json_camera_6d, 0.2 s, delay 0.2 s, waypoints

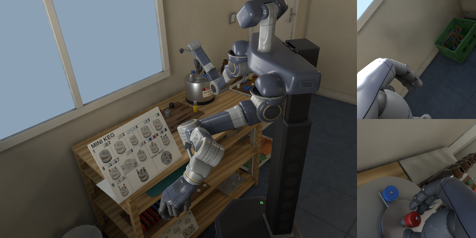R 142 -333 1982, 9 85 52, 33 -51 79, 30, tips 15 24 124, 24 70 125, 6 69 125, -10 41 63, -22 40 55. L -5 292 908, 9 85 52, 93 -26 27, 45, tips 15 -17 124, 24 -76 126, 7 -77 125, -10 -40 66, -21 -39 60. Base. Camera 979, -8 -85 -52
{"right": {"position": [0.142, -0.333, 1.982], "rotation": [-0.940, -0.102, 0.325, 0.329, -0.513, 0.792], "gripper": 0.030, "thumb": [0.015, 0.024, 0.124], "index": [0.024, 0.070, 0.125], "middle": [0.006, 0.069, 0.125], "ring": [-0.010, 0.041, 0.063], "little": [-0.022, 0.040, 0.055]}, "left": {"position": [-0.005, 0.292, 0.908], "rotation": [-0.365, -0.460, 0.809, 0.927, -0.260, 0.271], "gripper": 0.045, "thumb": [0.015, -0.017, 0.124], "index": [0.024, -0.076, 0.126], "middle": [0.007, -0.077, 0.125], "ring": [-0.010, -0.040, 0.066], "little": [-0.021, -0.039, 0.060]}, "base": [0.000, 0.000, 0.000]}

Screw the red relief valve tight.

{"right": {"position": [0.141, -0.334, 1.982], "rotation": [-0.844, 0.340, -0.415, -0.529, -0.400, 0.748], "gripper": 0.030, "thumb": [0.015, 0.024, 0.124], "index": [0.024, 0.069, 0.126], "middle": [0.006, 0.069, 0.125], "ring": [-0.010, 0.040, 0.066], "little": [-0.021, 0.039, 0.058]}, "left": {"position": [-0.005, 0.291, 0.909], "rotation": [-0.360, -0.461, 0.811, 0.929, -0.261, 0.264], "gripper": 0.045, "thumb": [0.015, -0.018, 0.124], "index": [0.024, -0.076, 0.126], "middle": [0.007, -0.077, 0.125], "ring": [-0.010, -0.041, 0.065], "little": [-0.021, -0.040, 0.060]}, "base": [0.000, 0.000, -0.001]}
